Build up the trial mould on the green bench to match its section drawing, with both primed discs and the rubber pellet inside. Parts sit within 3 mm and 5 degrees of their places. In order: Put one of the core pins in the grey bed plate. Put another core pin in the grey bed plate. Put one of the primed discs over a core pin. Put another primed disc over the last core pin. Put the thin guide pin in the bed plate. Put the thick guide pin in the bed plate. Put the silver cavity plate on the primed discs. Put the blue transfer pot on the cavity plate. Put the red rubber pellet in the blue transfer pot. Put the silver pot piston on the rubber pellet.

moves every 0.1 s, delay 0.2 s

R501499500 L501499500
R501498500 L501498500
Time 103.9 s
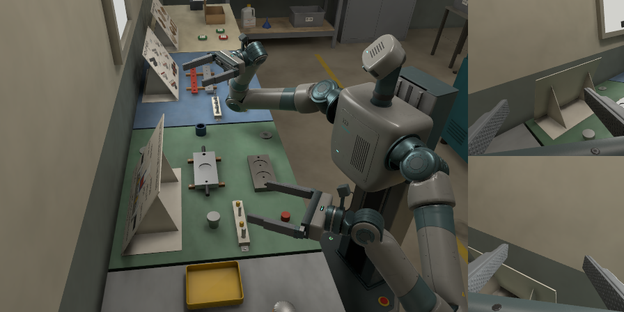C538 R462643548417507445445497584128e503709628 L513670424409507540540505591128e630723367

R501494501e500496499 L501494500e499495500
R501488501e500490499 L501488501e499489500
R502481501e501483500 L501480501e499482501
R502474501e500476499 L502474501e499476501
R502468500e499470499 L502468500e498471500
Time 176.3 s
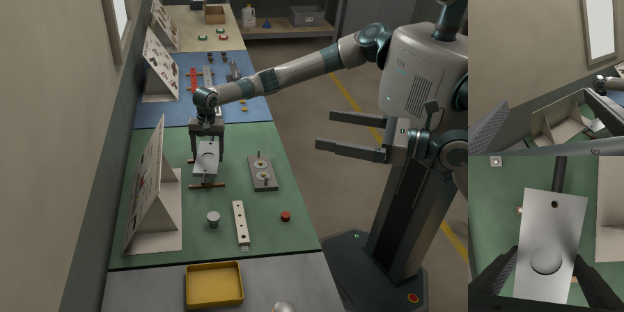C538 R473728539500600500401500511090e533674599 L548618429409507540541505591128e665670372

R520496500500528500500e502497511
R520495501500529500500e500493513
R520495500499529500500e501496511
R520496500500529500500e502499509
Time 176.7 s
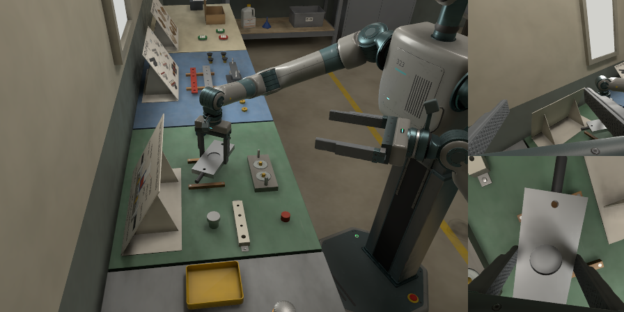C538 R479727539500600501409500541090e534674603 L548618429409507540541505591128e665670372

R520496500500529500500e502498508
R520496500500529500500e501496508
R520496500500529500500e502499507
R519495501500529500500e502500507
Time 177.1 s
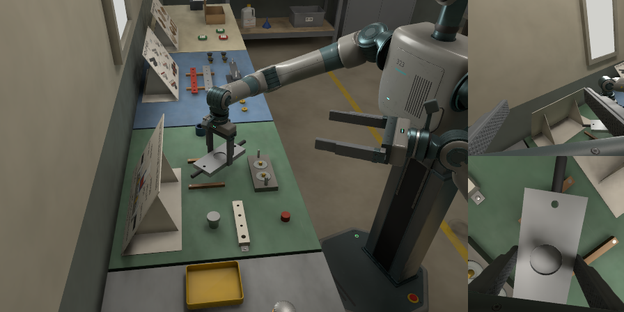C538 R485727539500600500427499569090e535674607 L548618429409507540541505591128e665670372

R520496500500528499500e501497508
R520496500500528499500e501497507
R520496500500529500500e502499506
R520495500500529500500e501496508
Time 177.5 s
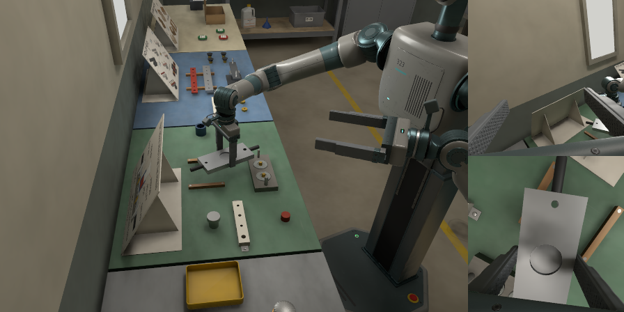C538 R491727539500600501453499588090e536673610 L548618429409507540541505591128e665670372

R520496500500529500500e501496507
R519495500500529500500e502499506
R520496500500529500500e501498506
R519496500500529500500e500495507
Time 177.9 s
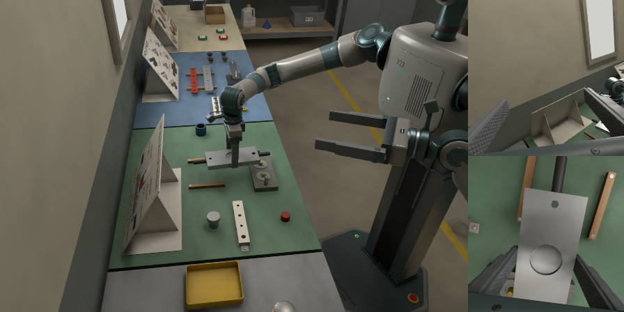C538 R497727539500600501484499599090e536672613 L548618429409507540541505591128e665670372

R520496500500528500500e501497506
R519495500500528500500e502501503
R520496500500529500500e504505503
R520495500500529500500e501499504
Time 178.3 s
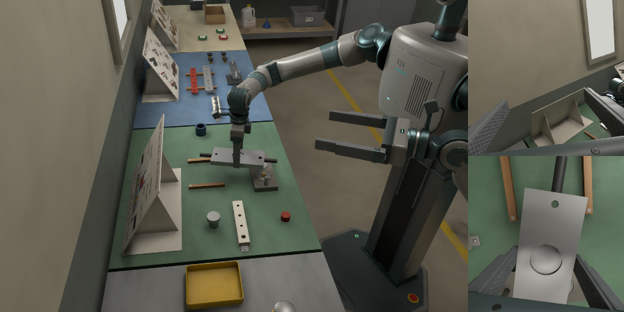C538 R503727538500600501516500599090e537672615 L548618429409507540541505591128e665670372

R520496500500529500500e500497505
R520496501500529500500e501498504
R520496500499529499500e502502503
R520496501500529499500e501498505
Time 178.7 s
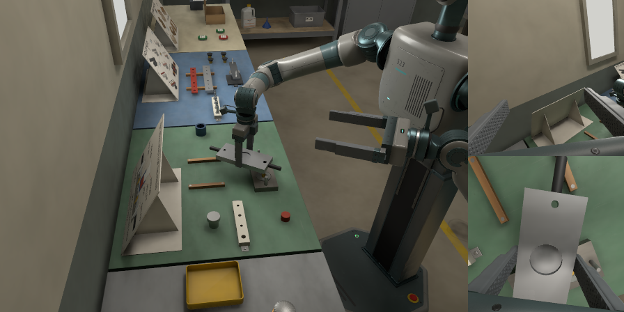C538 R509726538500600501547500588090e538672617 L548618429409507540541505591128e665670372

R520496500500528500500e499496504
R519496500500528500500e500498503
R519496500500529500500e502503501
R520496500500529500500e504507500
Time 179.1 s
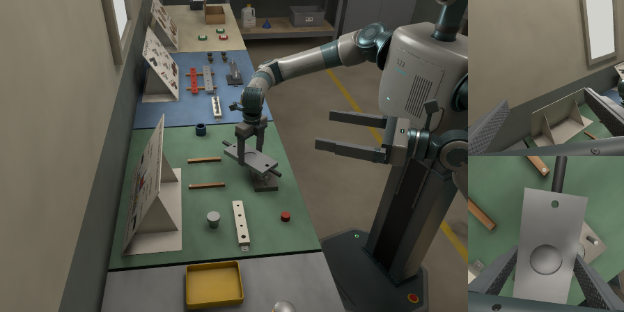C538 R515726538500600500573500568090e539672619 L548618429409507540541505591128e665670372

R520496500500529500500e505508499
R519496500500528500500e505509499
R519498500500527499500e505510499
R515500500500522500500e505510499
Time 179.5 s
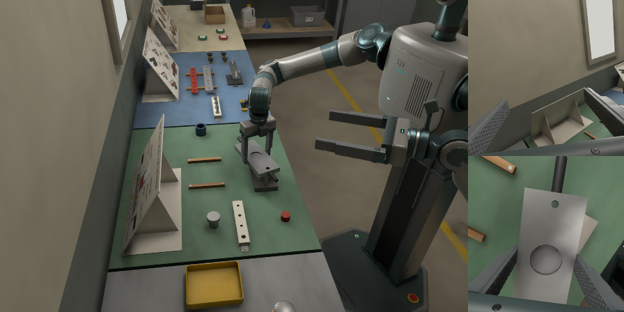C538 R520726538500600500591500541090e540673620 L548618429409507540541505591128e665670372

R512502500500516500500e504508499
R507501500500510500500e503505499
Re501502499
hold
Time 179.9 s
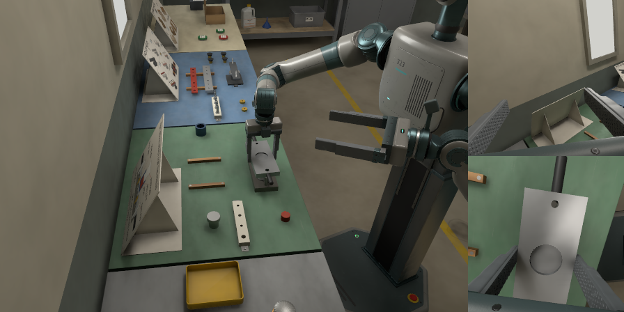C538 R525727538500600500599500516090e542677620 L548618429409507540541505591128e665670372

R502497501500500500500
hold
hold
hold
hold
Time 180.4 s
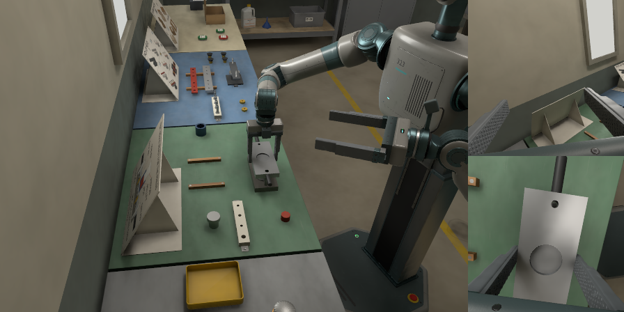C538 R526728538500600500599500512090e542677620 L548618429409507540541505591128e665670372

R501499501
R501501500
R501503500
R501504500
R501504501
R501504501
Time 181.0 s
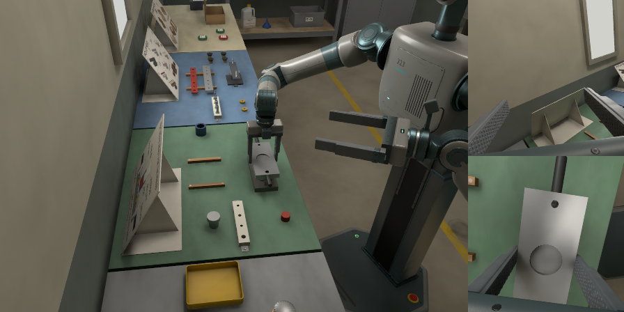C538 R526729538500600500599500512090e543678620 L548618429409507540541505591128e665670372

R501503501
R501503500
R501503500
R501504500
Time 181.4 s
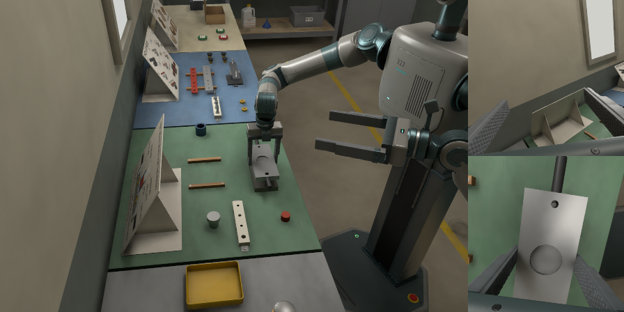C538 R526731538500600500599500512090e544679620 L548618429409507540541505591128e665670372

R501504500
R501504501
R501504501
R501504501
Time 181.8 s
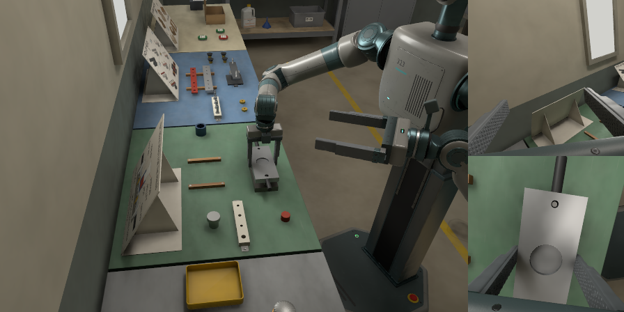C538 R526734538500600500599500512090e544679620 L548618429409507540541505591128e665670372

R501504500
R501504500
R501504500
R501503501
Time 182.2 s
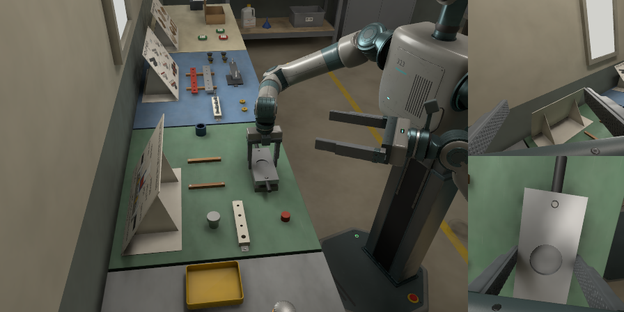C538 R526736538500600500599500512090e545680620 L548618429409507540541505591128e665670372

R501503501
R501504501
hold
R501500500
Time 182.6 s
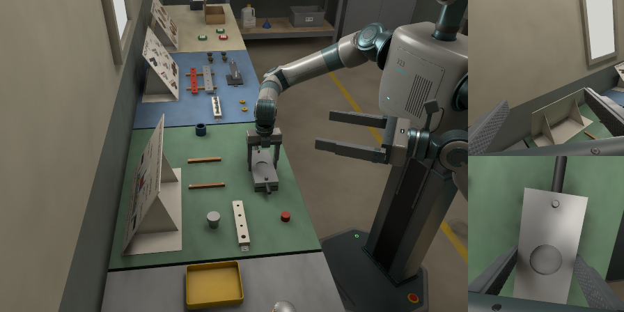C538 R526738538500600500599500512090e545681620 L548618429409507540541505591128e665670372

hold
hold
R501501500500500500514
hold
hold
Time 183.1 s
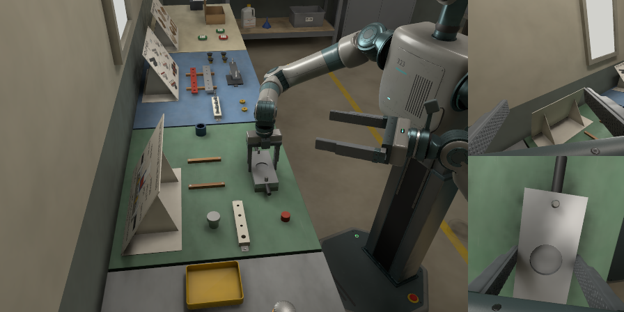C538 R526740538500600500599500512090e546682620 L549618429409507540541505591128e665670372

hold
R501498501
R501490501
R501480501
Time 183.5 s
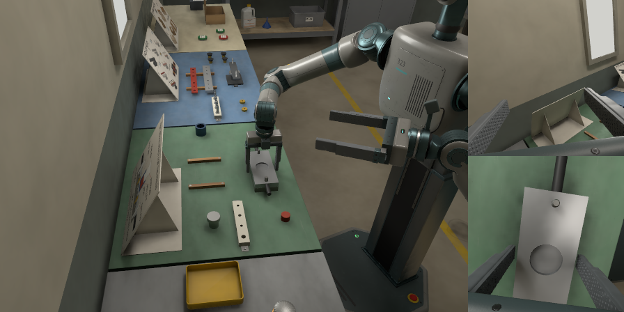C538 R526740538500600500599500512104e546682620 L549618429409507540541505591128e665670372

R500472503500499500500
R496469507502497501470
R487472519505490501500
R476478533509483502500
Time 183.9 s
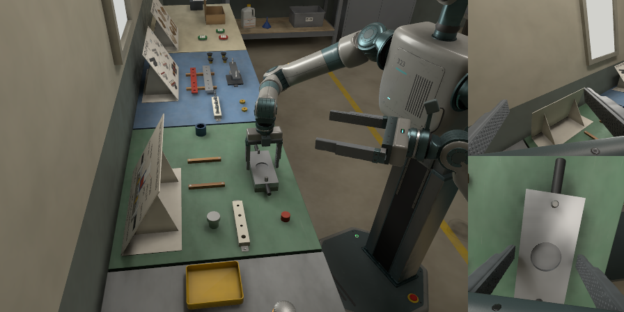C538 R526735538500600500599500512104e545680620 L549618429409507540541505591128e665670372

R466486546512476503500
R459492555514472505500
R455496559515470506500
R453497560515469508500
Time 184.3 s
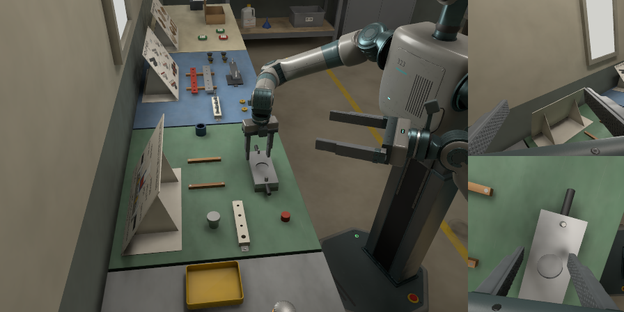C538 R520728546497600508596500527074e542674623 L549618428409507540541505591128e665670372

R452498560515469509500e504471530
R451498559514468511500
R451497559513468512500
R451497558512468513500
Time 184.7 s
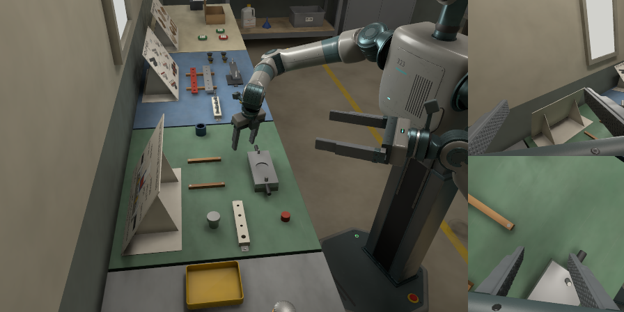C538 R505727565485597520582500558074e542665632 L549618429409507540541505591128e665670372

R451497557510468514500
R451497556509468515500
R451497555508468516500
R451497554506468516500
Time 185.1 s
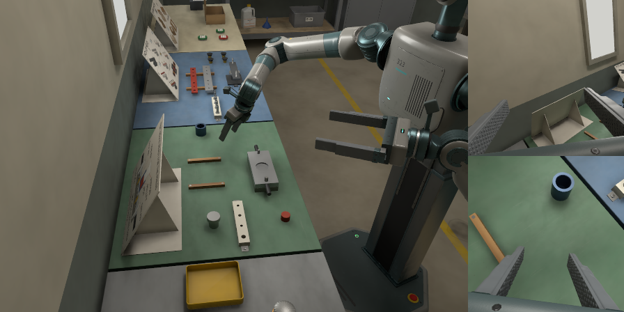C538 R489727583465590524557500582074e547656644 L549618429409507540541505591128e665670372

R453497551505469516500
R457498547503471516500
R466500537502477513500
R477502526501483510500
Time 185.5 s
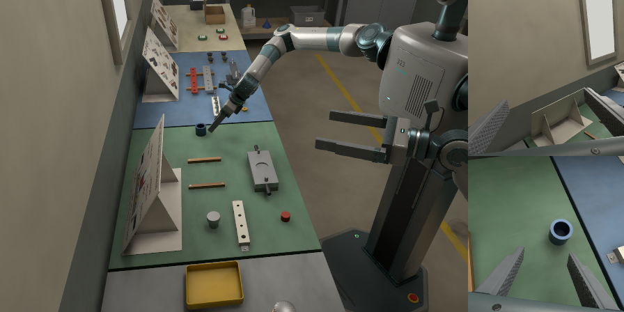C538 R473727600444581515526500597074e557648657 L549618429409507540541505591128e665670372

R487502514
hold
hold
hold
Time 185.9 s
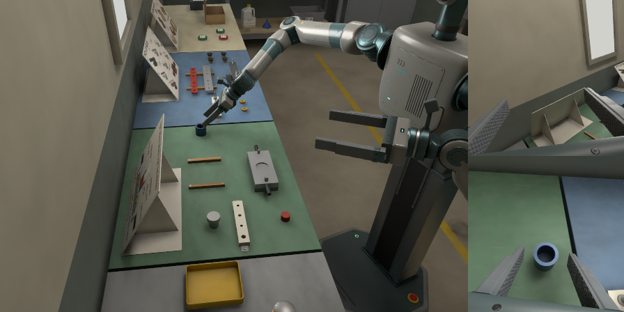C538 R463727611433574503504499600074e564643663 L548618429409507540541505591128e665670372

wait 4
R501498499
hold
hold
hold
R498506499
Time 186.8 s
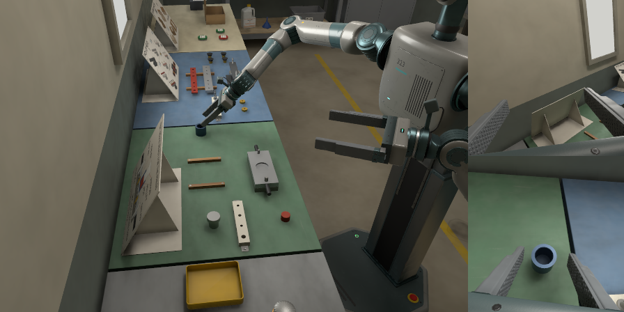C538 R463728611432573502503500600074e564642664 L548618429409507540541505591128e665670372

R494514499499499500500
R490522499
R488526499e489515488
R489526500
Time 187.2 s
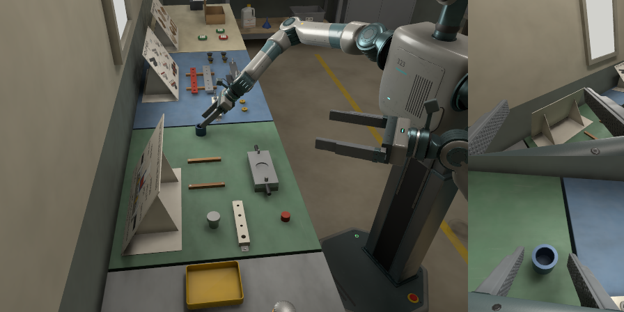C538 R461730611432573502503500600074e563644663 L549618429409507540541505591128e665670372

R492523500
R495514500
hold
hold
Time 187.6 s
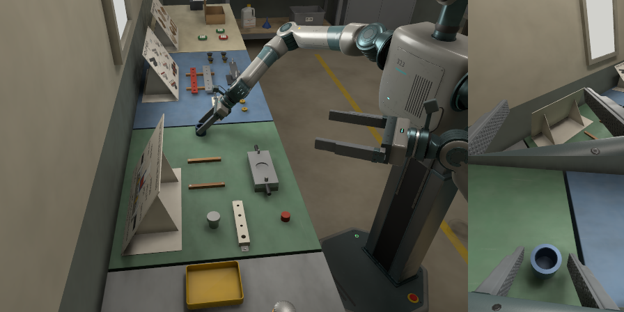C538 R458738610432573501502501600074e560648660 L548618429409507540541505591128e665670372

hold
R501499500500500500460
R501499500500500500460
R501499500500500500460
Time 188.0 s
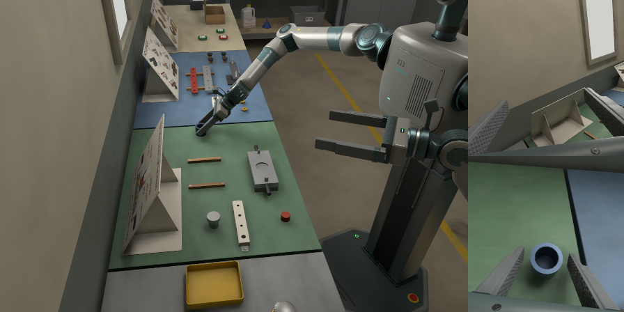C538 R457740611432573501502500600074e560649659 L548618429409507540541505591128e665670372

R501499499500500500490
R501499500500500500490
R501499500500500500490
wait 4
R502492498
R505486495500498500500
R514479484500493501500
R525477473500488501500
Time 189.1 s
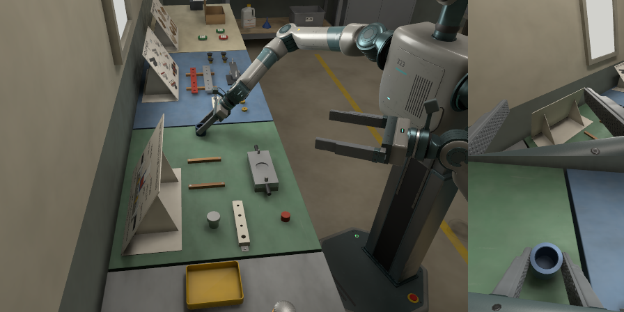C538 R457740611432573501502500600050e560649659 L548618429409507540541505591128e665670372

R536479460500482501500
R543482452500478500500
R546485448500476500500
R548488446500475500500
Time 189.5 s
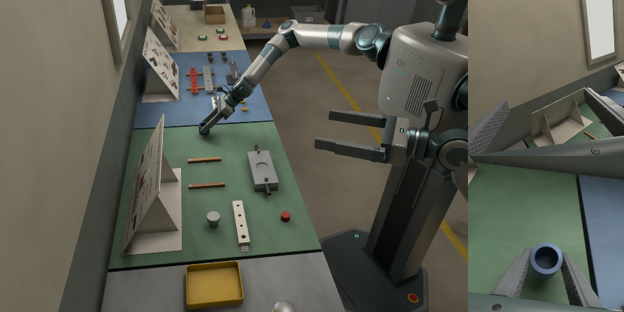C538 R463734604432573494492500600050e562645662 L548618429409507540541505591128e665670372

R549489446500475500500
R550489446500475500500
R549489446500475500500
R550489446499475500500e498496499
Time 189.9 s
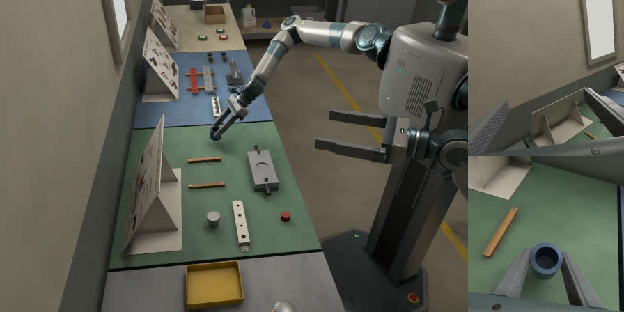C538 R478730587436573477466500594050e565642664 L548618429409507540541505591128e665670372

R550489446499475500500
R550488447499475500500
R551489447500475500500
R551489447500475501500
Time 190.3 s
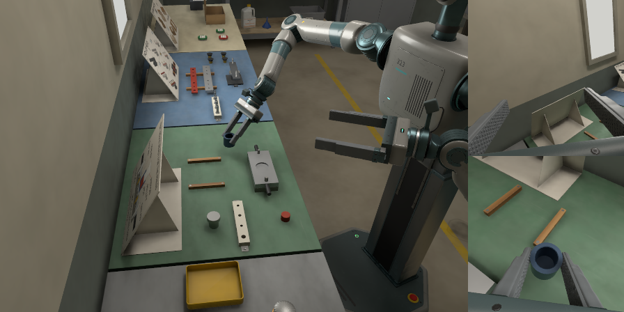C538 R493728570445573461442500581050e565641665 L548618429409507540541505591128e665670372

R551489447500475501500
R551490449499475500500
R549494451499476500500e485510486
R545499456499479500500e484512484
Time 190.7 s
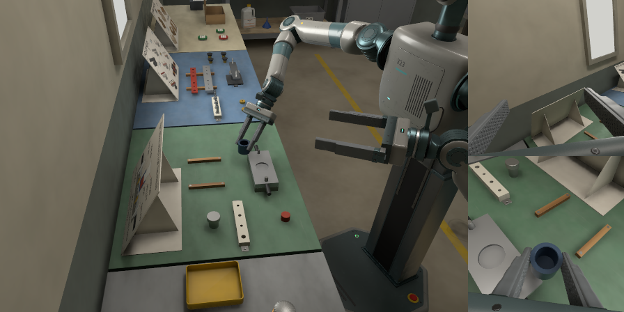C538 R509725553457573447422499563050e563643663 L548618429409507540541505591128e665670372

R534506467500484500500
R523510479500490500500
R512509489500494500500
hold
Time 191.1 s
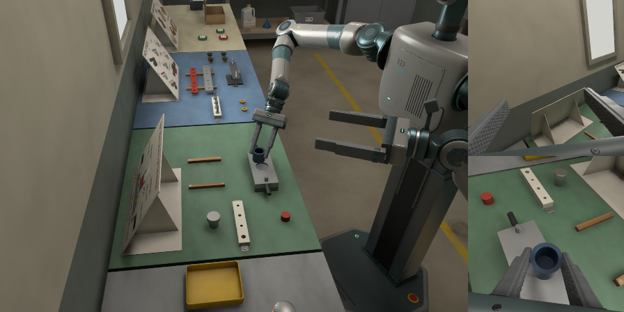C538 R523724539471573439410500543050e559646659 L548618429409507540541505591128e665670372

hold
hold
hold
R501499500
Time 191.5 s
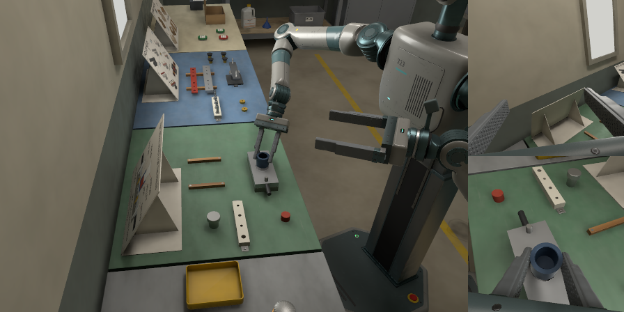C538 R525727536474573437407500538050e558648657 L548618429409507540541505591128e665670372

R501502500
R501503501
R501504501
R501504501
R501504500
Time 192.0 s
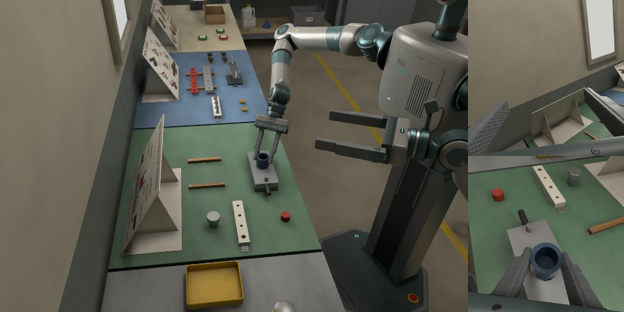C538 R525728536474573437407500538050e558649657 L548618429409507540541505591128e665670372

R501504500
R501504500
R501503501
hold
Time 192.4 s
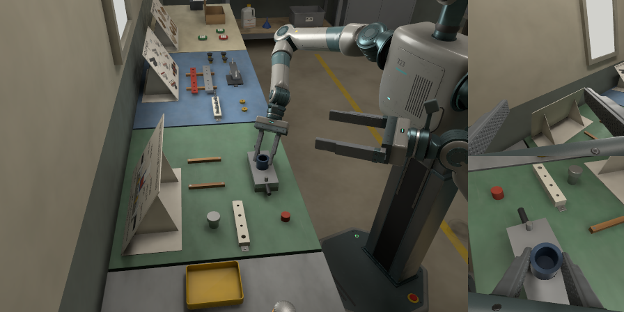C538 R525730536474573437407500538050e558650657 L548618429409507540541505591128e665670372

hold
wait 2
R501500500500501500512
hold
hold
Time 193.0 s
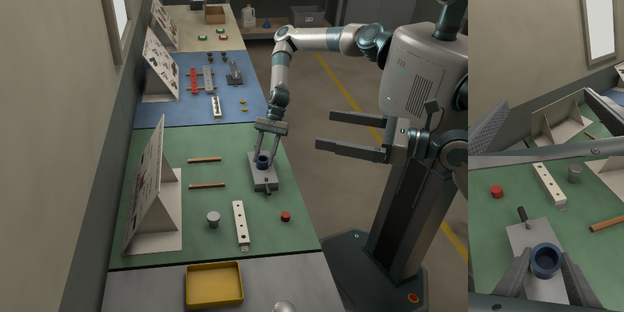C538 R525731536474573437407500538050e558650656 L548618429409507540541505591128e665670372

hold
R501498500
R501489500
R501479500
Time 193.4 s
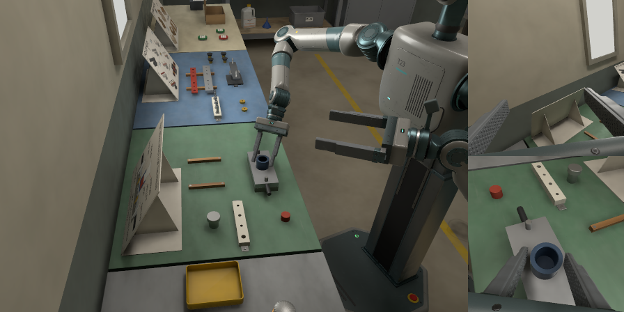C538 R525731536474573437408500539062e558651656 L548618429409507540541505591128e665670372

R502470499
R503467496500499500494
R507472483500498500500
R512482468500496500500e480509479
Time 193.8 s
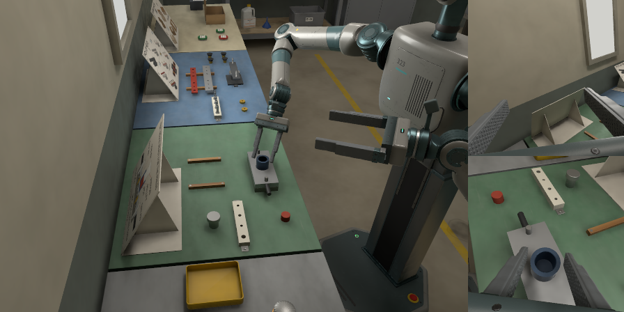C538 R525725536474573437408500539062e558648657 L548618429409507540541505591128e665670372

R517495451500495500500e470523464
R521506440501493500500
R524512433501493500500
R525515431501493500500
